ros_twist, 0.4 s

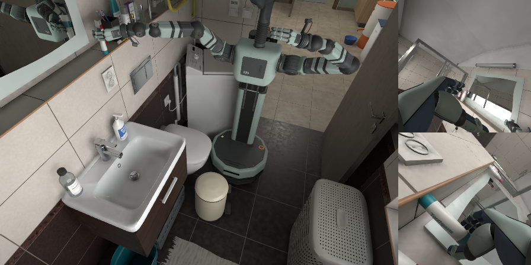R 523 -726 1388, -17 -98 -8, 99 -17 1, 46, tips 13 10 105, 18 68 106, 3 69 105, -10 70 102. L 407 83 1485, -1 -100 3, -91 -1 -42, 81, tips 13 10 103, 18 -89 104, 3 -89 105, -11 -90 102. Camera 1438 140 1901, -65 -24 -72, -36 93 1

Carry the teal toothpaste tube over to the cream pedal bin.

right_twist: {linear: {x: 0.000, y: 0.000, z: 0.000}, angular: {x: 0.00, y: 0.00, z: 0.00}}
right_gripper: {position: 0.034}
right_thumb: {thumb_x: -0.001, thumb_y: 0.016, thumb_z: 0.000}
right_index: {index_x: 0.000, index_y: -0.013, index_z: 0.000}
right_middle: {middle_x: 0.000, middle_y: -0.013, middle_z: 0.000}
right_ring: {ring_x: 0.000, ring_y: -0.012, ring_z: 0.000}
left_twist: {linear: {x: 0.000, y: 0.000, z: 0.000}, angular: {x: 0.00, y: 0.00, z: 0.00}}
left_gripper: {position: 0.081}
left_thumb: {thumb_x: 0.000, thumb_y: 0.000, thumb_z: 0.000}
left_index: {index_x: 0.000, index_y: 0.000, index_z: 0.000}
left_middle: {middle_x: 0.000, middle_y: 0.000, middle_z: 0.000}
left_ring: {ring_x: 0.000, ring_y: 0.000, ring_z: 0.000}
